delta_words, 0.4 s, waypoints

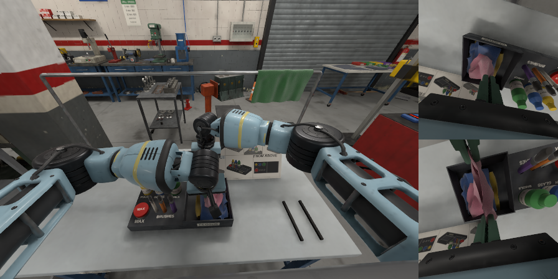R -15 465 394, -2 99 -13, -100 -2 -5, 3. L -7 461 273, 2 97 25, -100 3 -6, 3. Base. Camera 1454, 0 62 79, 100 0 0

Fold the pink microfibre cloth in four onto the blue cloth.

R left 29 down 26 near 1 tipright 1 close 1 L left 27 down 26 near 2 tipleft 1 open 1
